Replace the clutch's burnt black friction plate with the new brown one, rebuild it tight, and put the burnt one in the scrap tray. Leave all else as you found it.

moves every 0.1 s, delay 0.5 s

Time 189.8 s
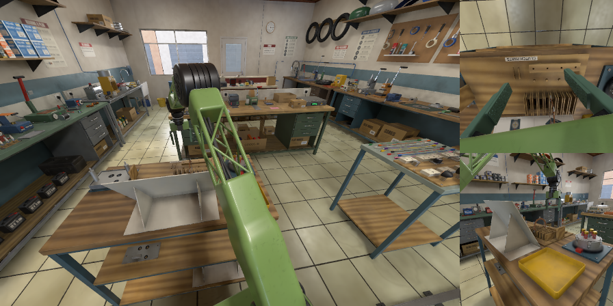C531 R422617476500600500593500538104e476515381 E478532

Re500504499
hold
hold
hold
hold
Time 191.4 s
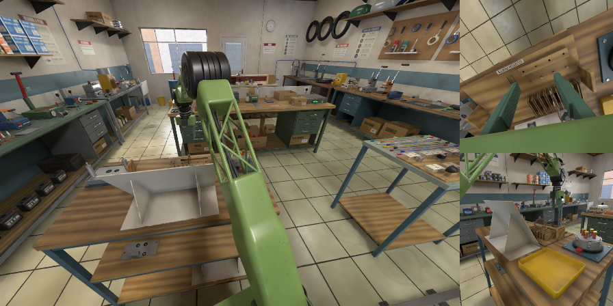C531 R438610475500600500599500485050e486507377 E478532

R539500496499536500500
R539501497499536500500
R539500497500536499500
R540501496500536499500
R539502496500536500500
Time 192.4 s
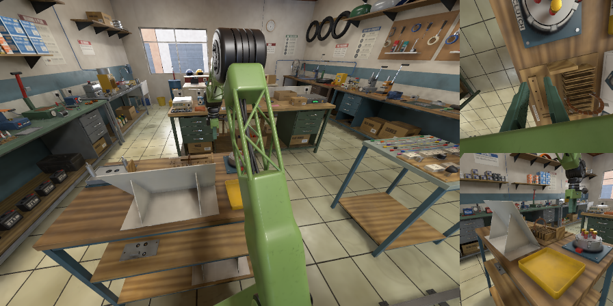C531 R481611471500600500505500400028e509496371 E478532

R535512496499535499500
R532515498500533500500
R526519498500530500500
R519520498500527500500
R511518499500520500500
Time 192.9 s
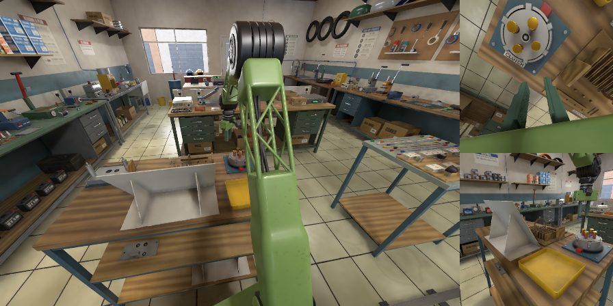C531 R502614469500600500440500420028e519494370 E478532

R505514500500514499500
R501507500500507499500
R500503500500502500500
hold
hold
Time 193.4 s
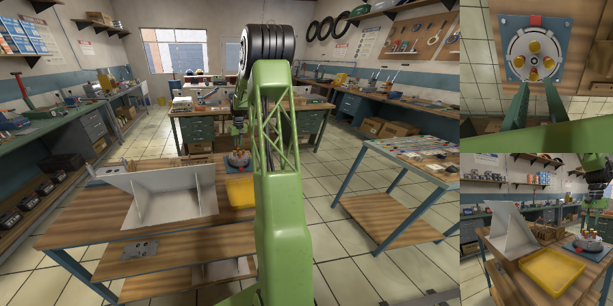C532 R514624468499600500408499461028e525496373 E478532

R499507500
R500513499
R500514500
R500509499
R500505500
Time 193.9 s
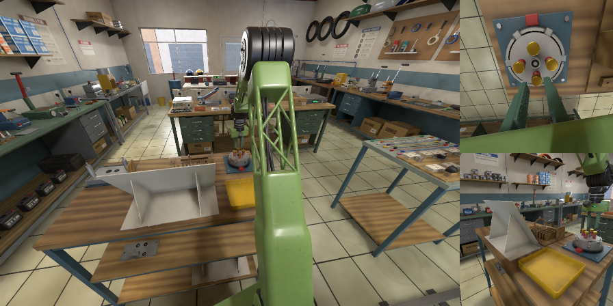C532 R515626468500600500405500467028e525496374 E478532

hold
hold
hold
R500500500500500500472
hold
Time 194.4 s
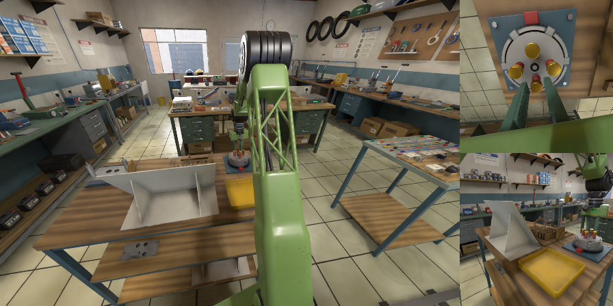C531 R515631468500600500406500467028e525498377 E478532

hold
hold
hold
hold
R500500500500491500500
R500500500500474500500
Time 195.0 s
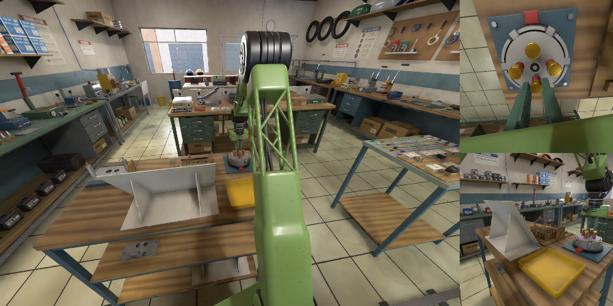C531 R515631468500600500406500467020e525498377 E478532

R500500500500462500500
R500500500500458500500
R500500500500458500500
R500500500500458500500
R500500500500458500500
R500500500500459500500
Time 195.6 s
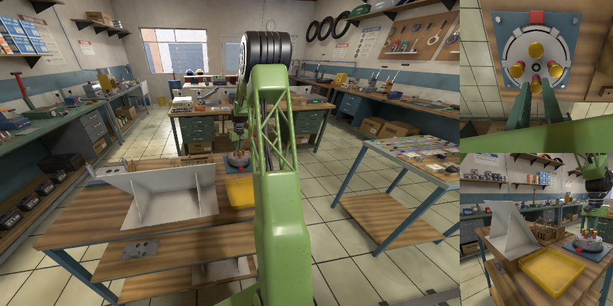C531 R515631468500600500416500445020e525498377 E478532

R500500500500459500500
R500499500500459500500
R500499500500458500500
R500500500500458500500
R500500500500459500500
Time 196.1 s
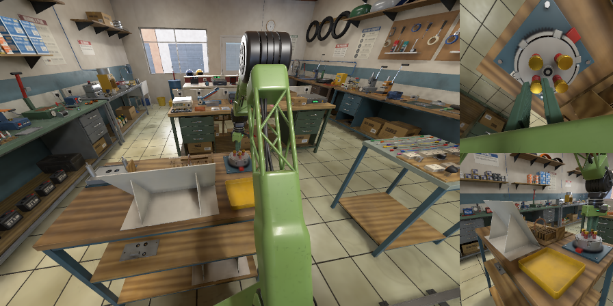C531 R515631468500600500480500402020e525498377 E478532

R500500500500459500500
R500500500500459500500
R500500499500458500500
R500500499500458500500
R500500500500459500500
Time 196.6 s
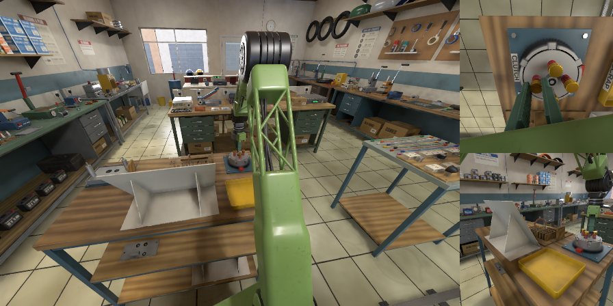C531 R515631468500600500555500417020e525498377 E478532

R500500500500459500500
R500500499500458500500
R501500499500458500500
R501500500500459500500
R500500500500459500500
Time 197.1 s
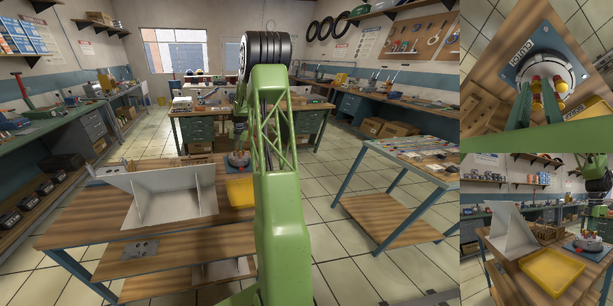C531 R515631468500600500598500479020e525498377 E478532

R500500500500459500500
R500500500500459499500
R501500500500458499500
R501500500500458500500
R501500500500460500500
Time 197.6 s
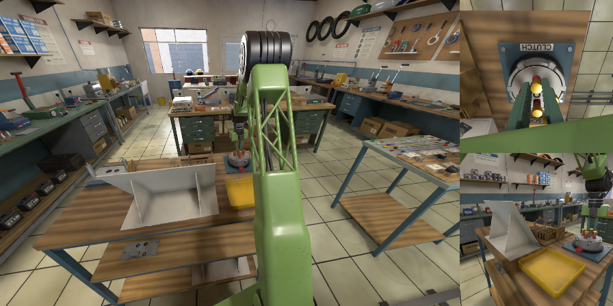C531 R515631468500600500584500554020e525498377 E478532

R500500500500460500500
R500500500500459500500
R500500500500459500500
R500499500500459500500
R500500500500459500500
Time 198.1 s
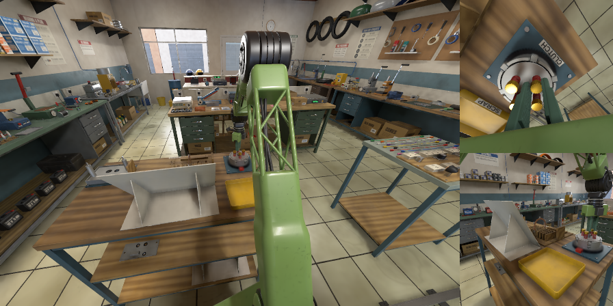C531 R515631468500600500521500598020e525498377 E478532

R500500500500459500500
R500500500500459500500
R500500500500458500500
R500500500500461500500
R500500500500476500500
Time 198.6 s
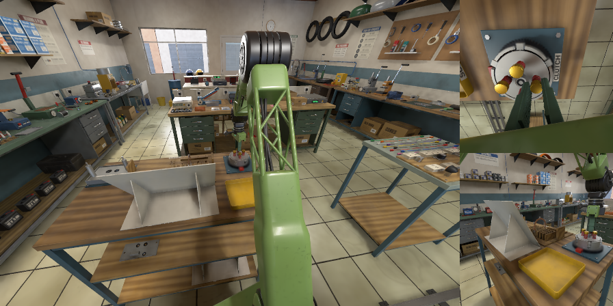C532 R515631468500600500448500585020e525498377 E478532

hold
R500500500500499500500
hold
R500500500500500500510
R500500500500500500508
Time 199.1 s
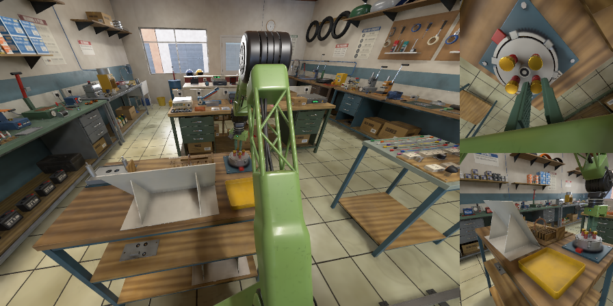C531 R515631468500600500404500528020e525498377 E478532

hold
hold
R500500500500503500500
R500500500500517500500
R500500500500532500500
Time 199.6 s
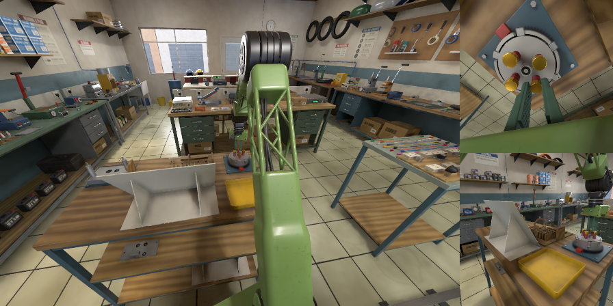C531 R515631468500600500403500525027e525498376 E478532

R500500500500540500500
R500500500500541500500
R500500500500541500500
R500500500500541500500
R500500500500541500500
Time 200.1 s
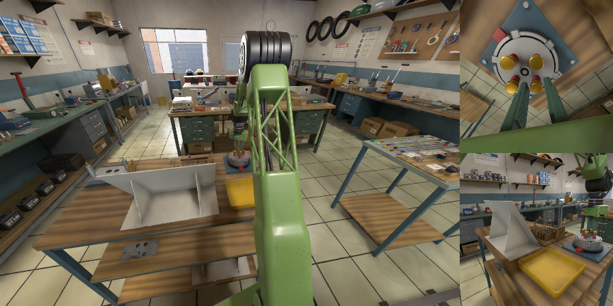C531 R515631468500600500413500548028e525498376 E478532

R500500500500541500500
R500500500500542500500
R500500500500542500500
R500500500500541500500
R500500500500541500500
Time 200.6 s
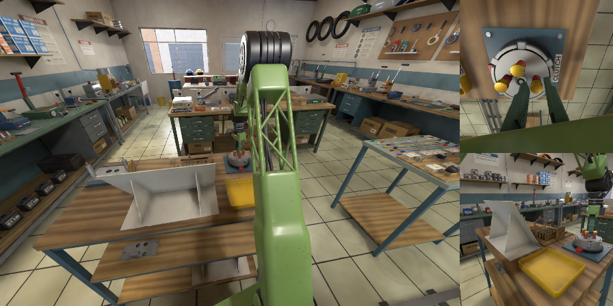C531 R515631468500600500472500596028e525498376 E478532

R500500500500541500500
R500500500500541500500
R500500500500541500500
R500500500500541500500
R500500500500541500500
